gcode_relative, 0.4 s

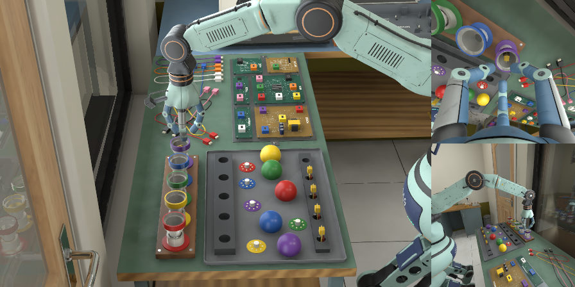R 616 -161 122, 1 -1 -100, 0 -100 1, 32, tips 0 -24 146, 20 11 146, -21 11 146. Base. Camera 504 1289 1061, 2 -83 -56, -100 0 -3

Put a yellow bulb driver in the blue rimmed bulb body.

G91 G1 X-91.3 Y21.0 Z2.3 A0.0 B0.0 C0.0 S36.2
